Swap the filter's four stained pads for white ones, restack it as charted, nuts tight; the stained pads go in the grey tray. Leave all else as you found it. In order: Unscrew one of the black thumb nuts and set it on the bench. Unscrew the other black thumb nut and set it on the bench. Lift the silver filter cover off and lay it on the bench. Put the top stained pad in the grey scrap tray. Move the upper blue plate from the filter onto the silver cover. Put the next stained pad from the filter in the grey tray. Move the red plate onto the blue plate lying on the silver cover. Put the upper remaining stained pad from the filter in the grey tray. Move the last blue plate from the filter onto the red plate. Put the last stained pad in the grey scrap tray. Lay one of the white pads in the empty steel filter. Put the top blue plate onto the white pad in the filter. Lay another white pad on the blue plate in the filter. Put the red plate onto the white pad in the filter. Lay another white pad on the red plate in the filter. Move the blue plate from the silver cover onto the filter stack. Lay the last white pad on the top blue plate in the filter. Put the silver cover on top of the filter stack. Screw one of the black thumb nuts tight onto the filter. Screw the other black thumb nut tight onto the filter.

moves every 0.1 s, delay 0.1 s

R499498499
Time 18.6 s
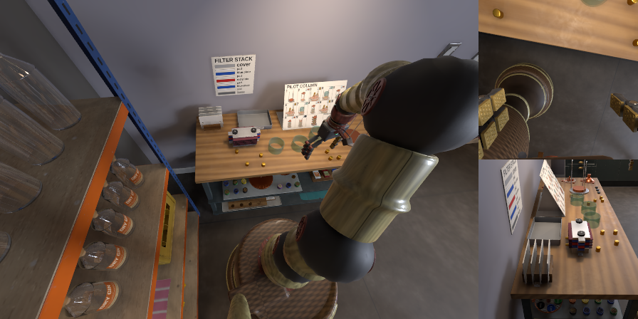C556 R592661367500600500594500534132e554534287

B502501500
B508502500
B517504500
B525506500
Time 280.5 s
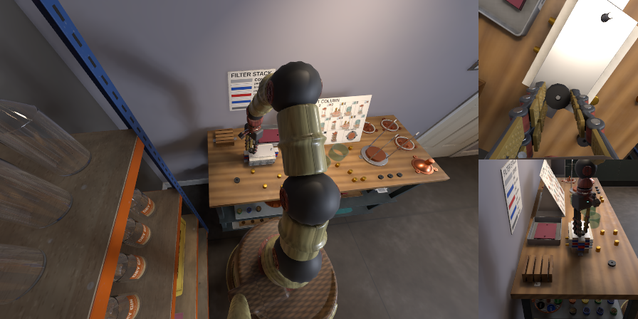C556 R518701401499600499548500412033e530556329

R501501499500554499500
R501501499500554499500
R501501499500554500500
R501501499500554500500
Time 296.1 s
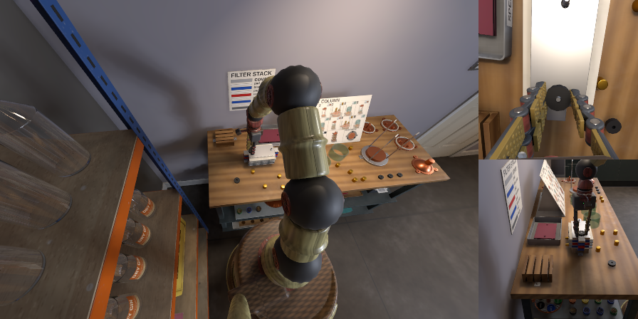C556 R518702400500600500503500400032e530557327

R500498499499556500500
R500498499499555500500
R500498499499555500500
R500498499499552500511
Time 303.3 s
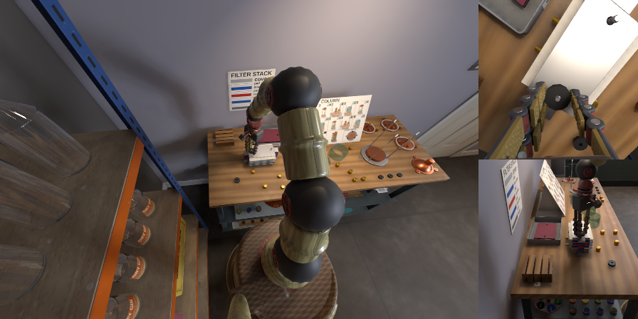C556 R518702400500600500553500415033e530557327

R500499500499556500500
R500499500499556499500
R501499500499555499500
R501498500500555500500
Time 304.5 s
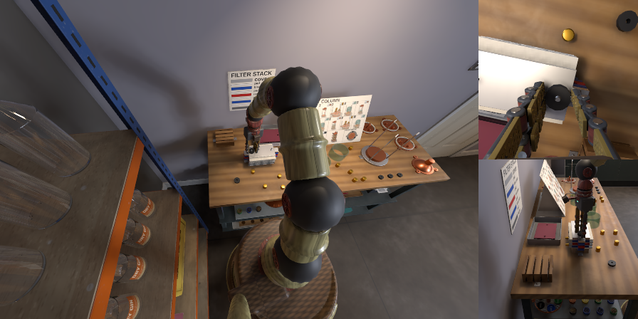C556 R518702400500600500407500464043e530557326

hold
hold
R500499499500477500500
R500499499500453500500
R501499499500445500500
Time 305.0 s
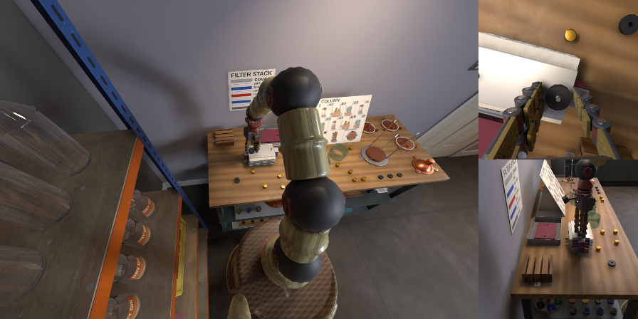C556 R518702400500600500418500443043e530558327

R501498499500445501500
R500498499500444501500
R500498499500444500500
R501499499500445500500
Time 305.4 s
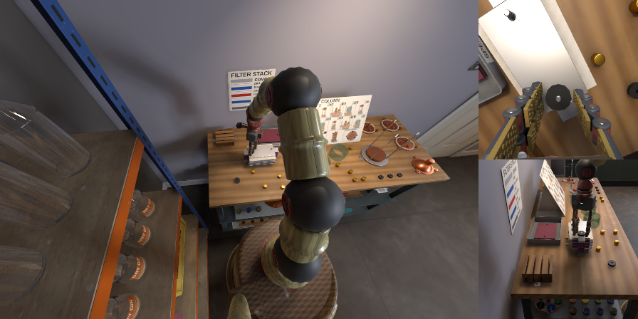C556 R518702400500600500488500401043e530558327

R501499499500445501500
R500498499500444501500
R500498499500444500500
R501498499500445500500
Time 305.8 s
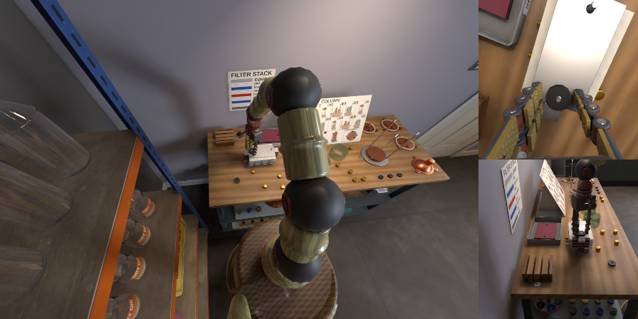C556 R518702400500600500566500424043e530558327

R501499499500445500500
R500498499500444501500
R500498499500444501500
R501498499500445500500
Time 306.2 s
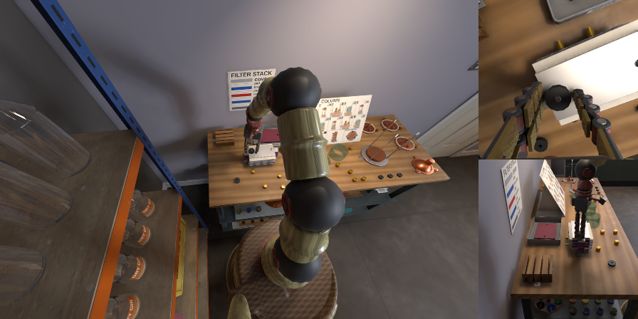C556 R518702400500600500600500498043e530558327

R501499499500445500500
R500499499500445501500
R500499499500444501500
R500498499501444500500
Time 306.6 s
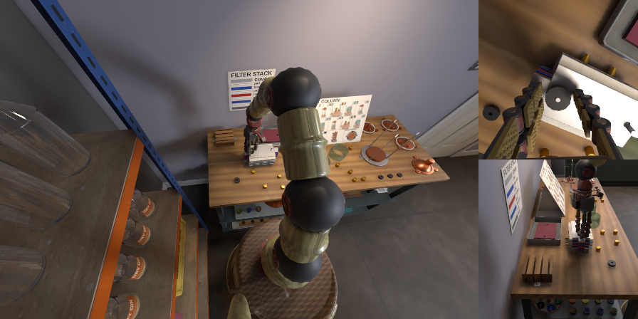C556 R519702400500600499569501573043e530558327

R500498499501445500500
R500498498500445500500
R501498499500444501500
R501499500500444501500
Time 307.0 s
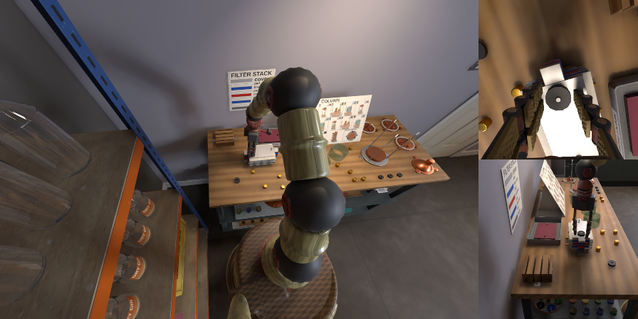C556 R518702400500600500492500600043e530558327

R501499499500449500500
R500498499500468500500
R500498499
hold
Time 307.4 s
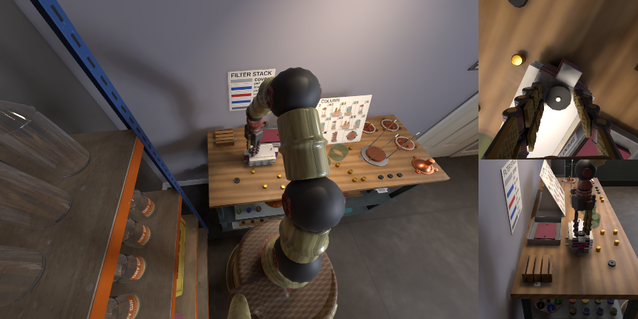C556 R518702400500600500437500578043e530558327

R500499498500500500479
hold
R500498499
hold
hold
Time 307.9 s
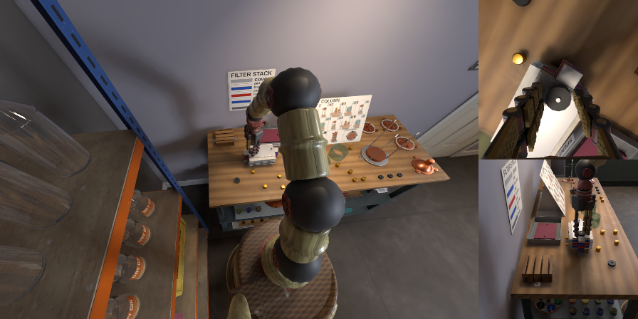C556 R518702400500600500437500577040e530558327

hold
hold
hold
R501499499500504500500
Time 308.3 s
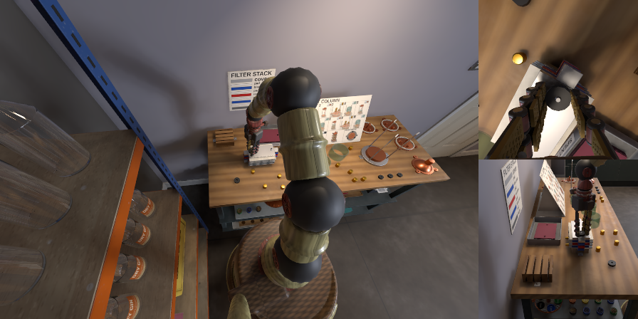C556 R518702400500600500437500577033e530558327

R501499499500523500500
R501499499500544500500
R501499499500553499500
R501498499500555499500
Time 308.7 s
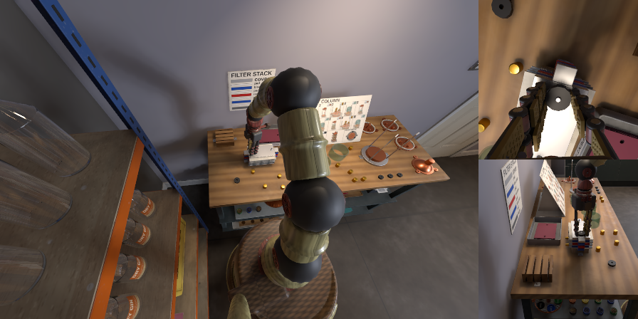C556 R518702400500600500476500597033e530558327

R501498499500555499500
R501498499500555500500
R501498499500555500500
R501498499500555499500
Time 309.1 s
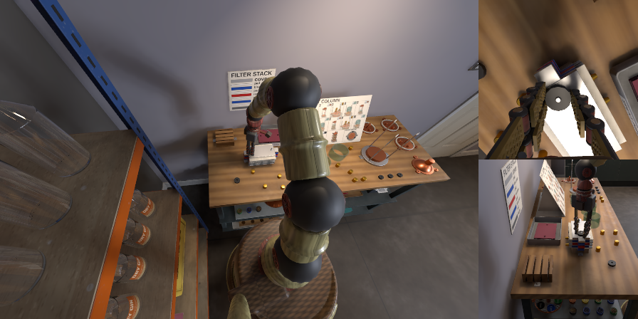C556 R519702400500600500555501583033e531558326

R501498499500555499500
R501498499500555499500
R500498499500555499500
R500498499500555499500
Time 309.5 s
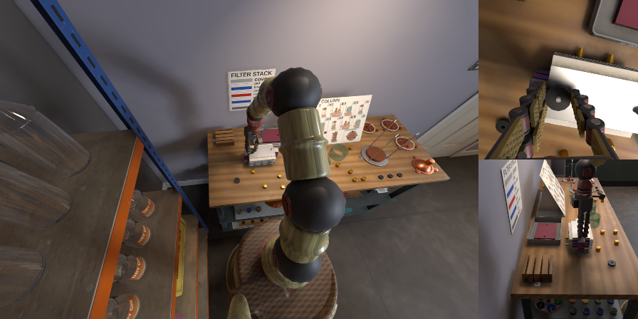C556 R519702400499600500599501515033e531558326

R500498499500555499500
R500498499500555499500
R500498499499555499500
R500498499499553499500
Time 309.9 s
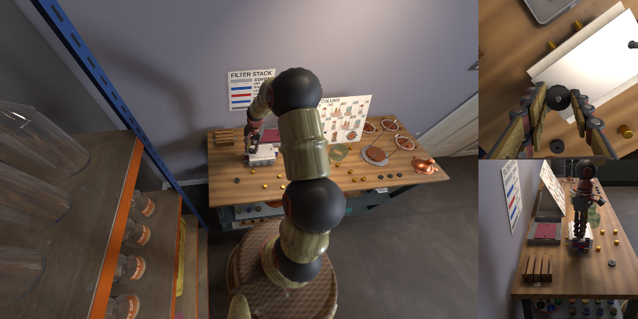C556 R518702400499600501578501438033e530558326

R500498499499543499500
R500498499499532499500
R500498499499527500500
R500498499499525500500
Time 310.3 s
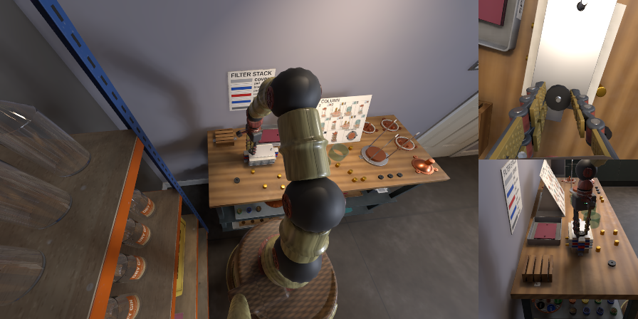C556 R519702400500600500530500405033e530558326

R500498499499525500500
R500498499500526500500
R500498499500526500500
R500498499500526500500
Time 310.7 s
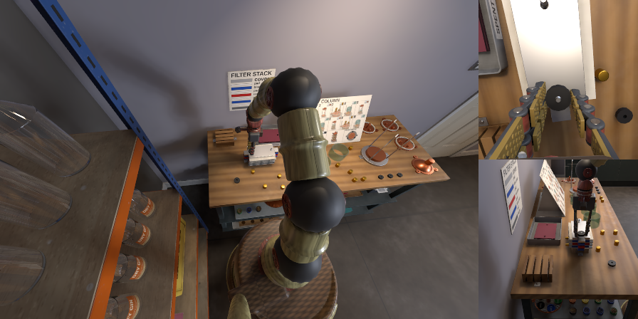C556 R519702400500600500493500400033e530558326

R500498499500526500500
R500498499500526500500
R500498499500527500500
R500498499500527500500
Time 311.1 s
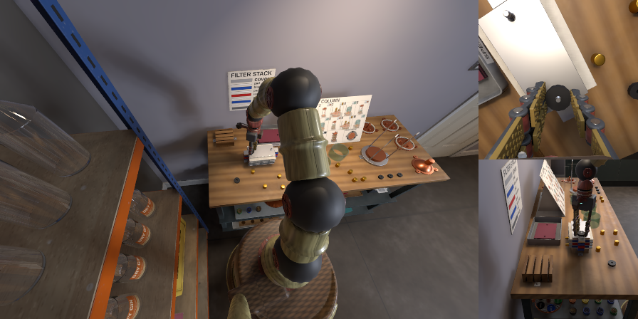C556 R519702400500600500458500409033e530558326

R500498499500527500500
R500498499500527500500
R500498499500528500500
R500498499500528500500
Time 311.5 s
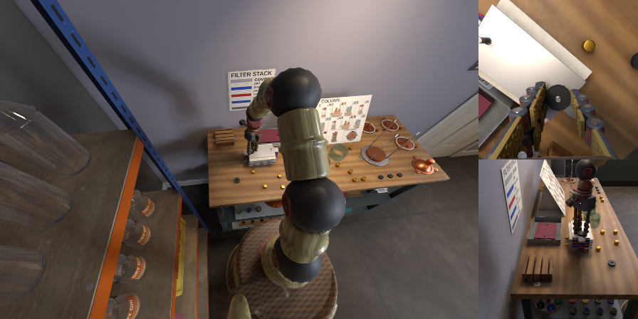C556 R518702400500600500428500431034e530558326

R500498500500527500500
R501498500500524500500
R501498499500516500500
hold
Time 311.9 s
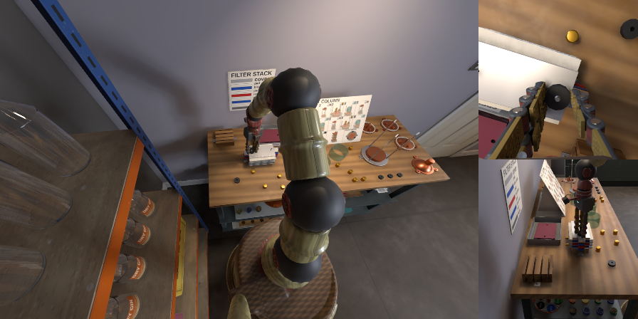C556 R518702400499600500408499461034e531558326

hold
R501498498500501499510
hold
hold
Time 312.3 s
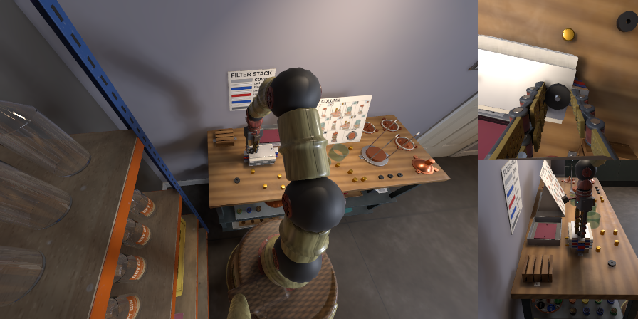C556 R518702400500600500407500463033e530558326

hold
hold
hold
R500499500500496500500
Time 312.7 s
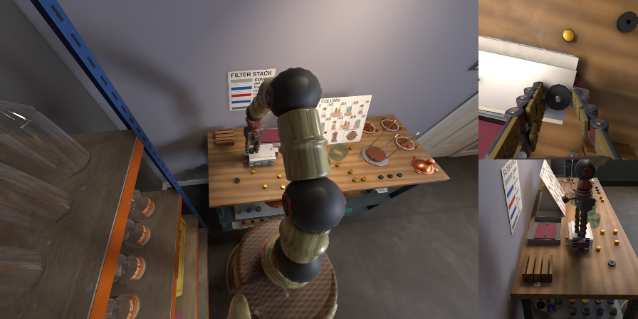C556 R518702400500600500407500464043e530558326

R500499500500477501500
R501498499500456501500
R501498499501447500500
R501498499501445500500
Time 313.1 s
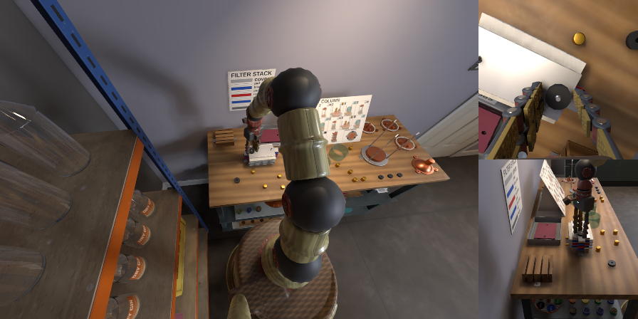C556 R519702400500600500431500427043e530558326

R500498498500445500500
R500499499500445500500
R500499499500445501500
R501499499500445501500
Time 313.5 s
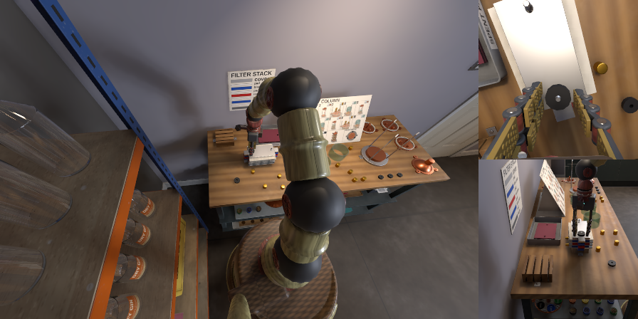C556 R518702400500600500508500400043e530558326

R501498499500445500500
R500498499500444500500
R500498499500444500500
R501498499500449500500
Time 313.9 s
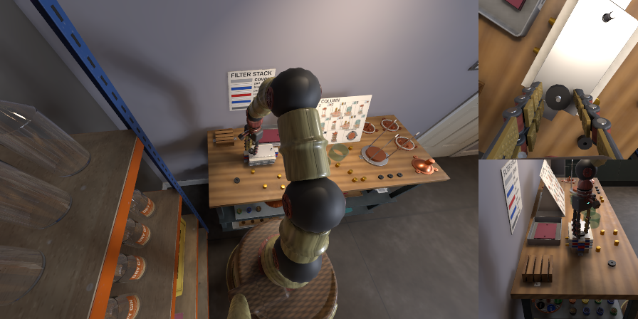C556 R518702400500600500579500439043e530558326

R501498499500468500500
hold
R500499499
R500499499500500500479
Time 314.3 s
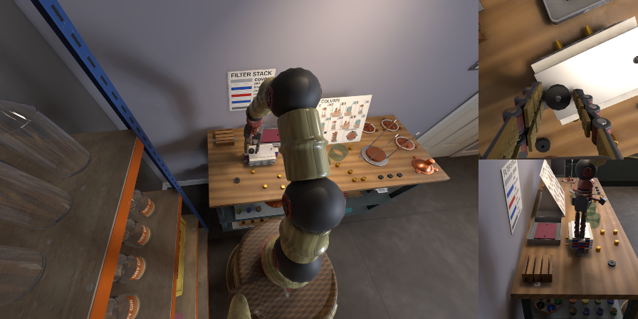C556 R519702400500600500596500473043e530558326

hold
hold
hold
hold
hold
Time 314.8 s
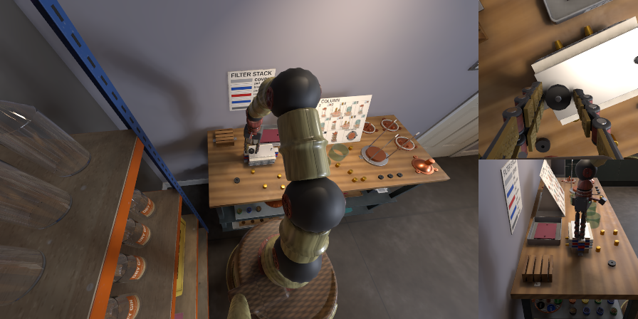C556 R519702400500600500596500474039e530558326

hold
hold
hold
hold
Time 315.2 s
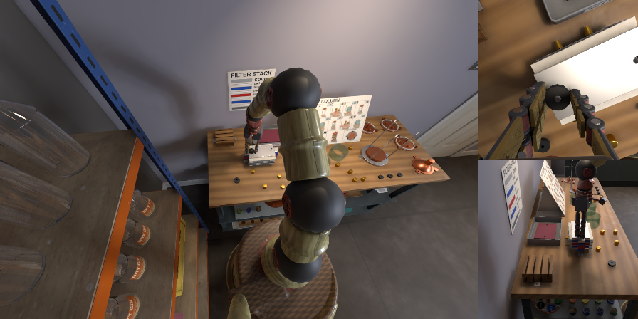C556 R519702400500600500596500473033e530558326

R500498499500503500500
R500498499500520500500
R500498499500539500500
R500498500500548500500
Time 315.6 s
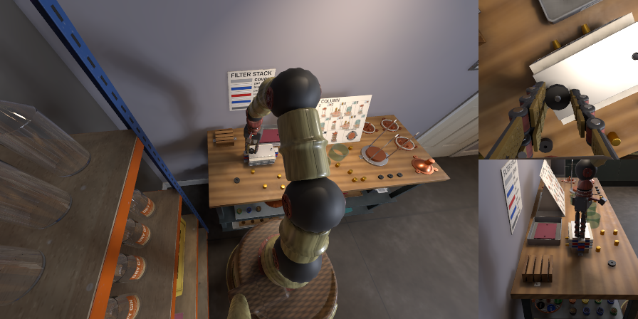C556 R518702400500600500590500456034e530558327

R501498501501550500500
R502498501501550500500
R501498499500496500500
hold
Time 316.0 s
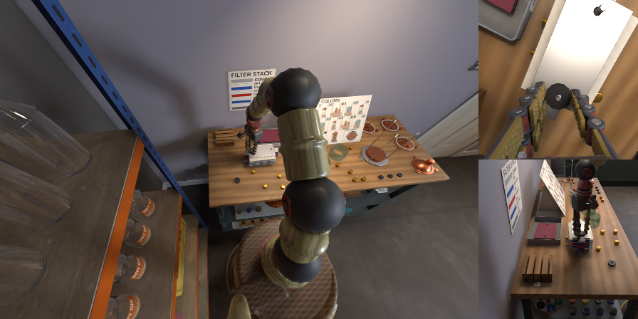C556 R519702400500600500548500412034e530558327

hold
hold
hold
R499498498500500500500
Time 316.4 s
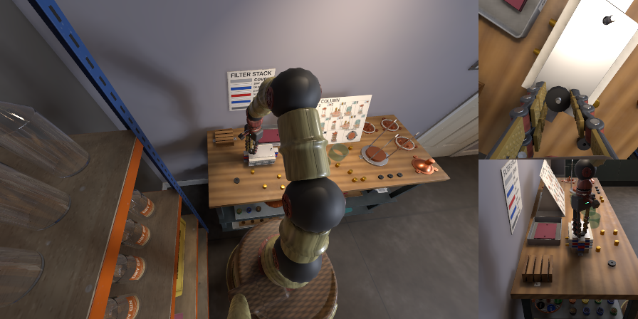C556 R519702400500600500565500424032e530558326

hold
R499498498
hold
R500498499
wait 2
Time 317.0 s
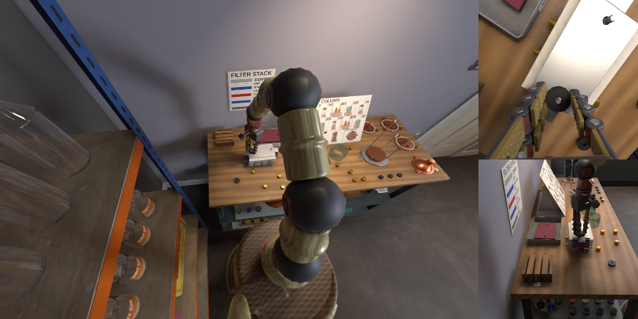C556 R519702401500600500565500424032e530558326

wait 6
R500498499500500500520
hold
hold
hold
hold
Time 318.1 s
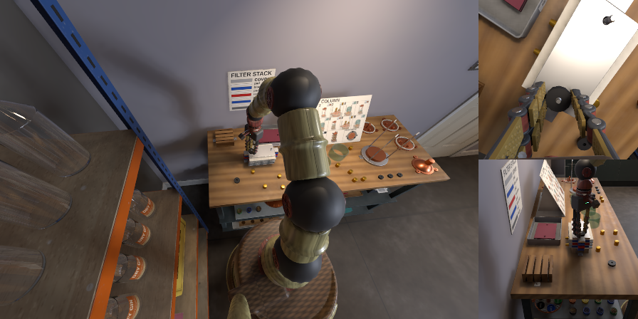C556 R519702401500600500565500424042e530558327

R501499499
hold
hold
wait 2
R499489497500499500500
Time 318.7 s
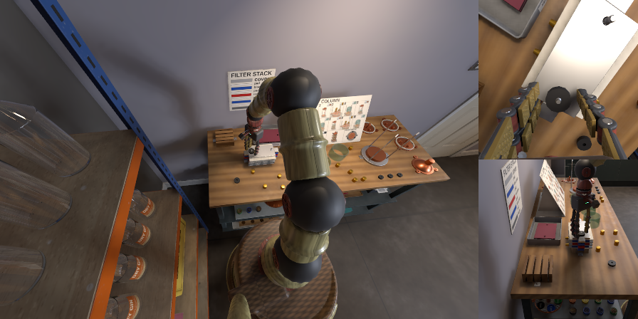C556 R519702401500600500565500424052e530558327

R497479495500498500500
R495477492500495501500
R494482487500492500500
R492489484500487500500
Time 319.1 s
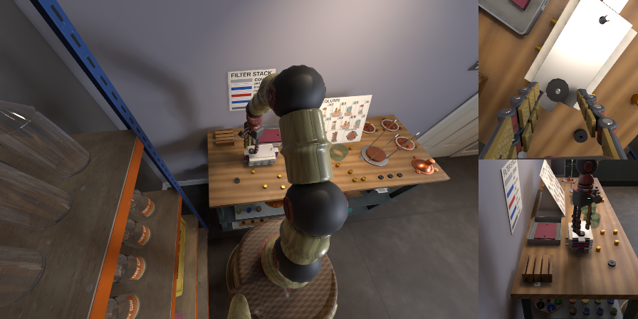C556 R517695398500600500569500428052e530553321

R489496481500484500500
R488499479499483500500
R489499478499483500500
R490499479500483501500
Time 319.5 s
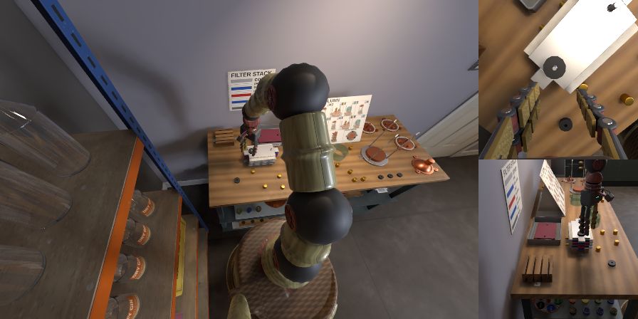C556 R513693391500600500584499446052e528550316

R489499478500482501500
R489498478500482500500
R489498479500483500500
R489499479500483501500
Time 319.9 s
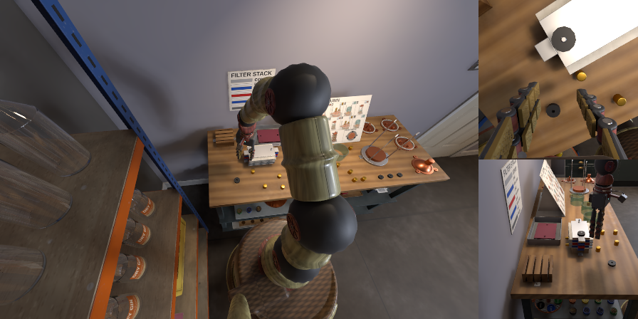C556 R508694381500600500596500470052e526547310

R489499479500483501500
R490499478499483500500
R490498479499483500500
R489499479500483501500
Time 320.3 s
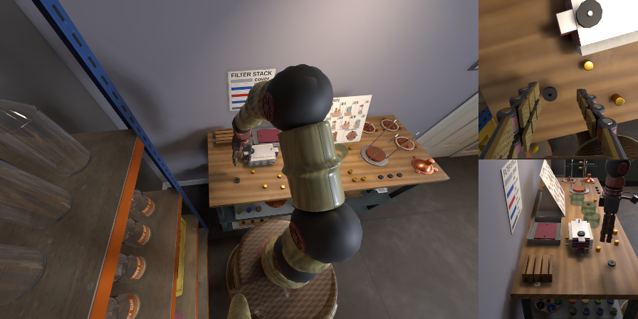C556 R503694373500600500600500496052e525545305

R490503479500483501500
R491517482500485500500
R494533486499489500500
R497540493499494501500
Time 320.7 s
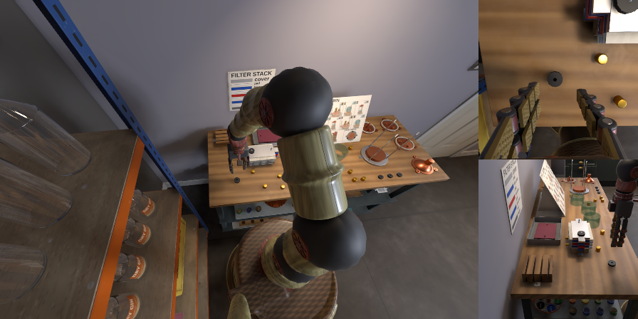C556 R498699365500600500598500520052e521548307

R500538498500498501500
R501529499
R501520498
R501508499
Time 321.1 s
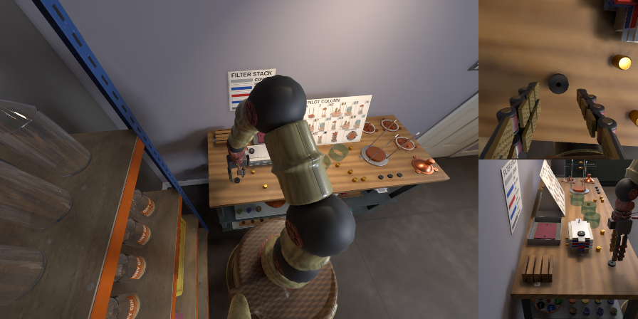C556 R497715363500600499597500523052e518555314

R502501499
hold
hold
hold
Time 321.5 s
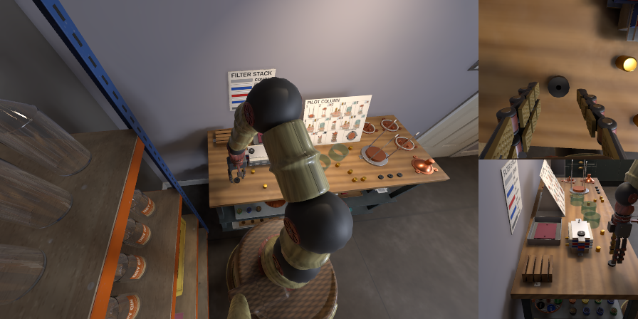C556 R497716363500600500597500523052e518556315

hold
R500508499
R499517499500500500496
R499520499
R500516500
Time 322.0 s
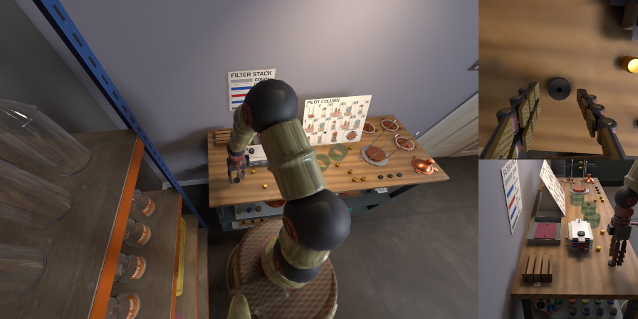C556 R497721363500600499597500523052e516560319

R501508499
R502501499
hold
R501499499500500500479
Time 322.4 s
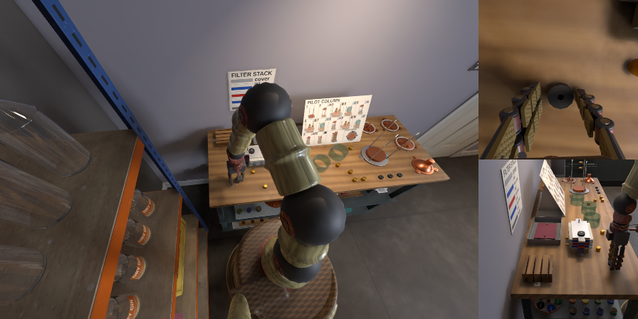C556 R497725363500600500597500523048e515561320

hold
hold
hold
hold
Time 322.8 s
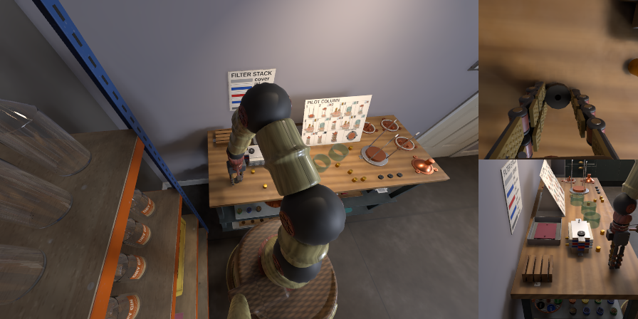C556 R497725363500600499597500523033e515562320

hold
R501498499500500500493
R501498499500500500504
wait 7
R501488500
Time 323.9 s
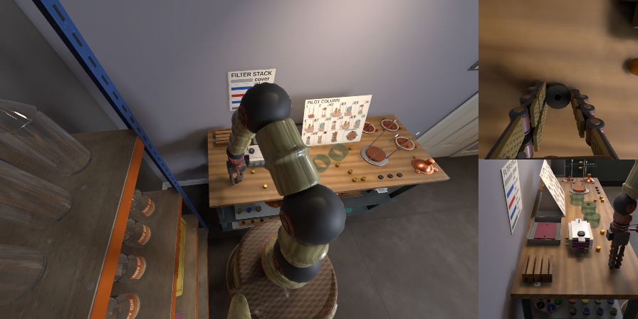C556 R497725363500600499597500523033e515562320

R502477500
R502465499
R501458499
R502451501500500500500
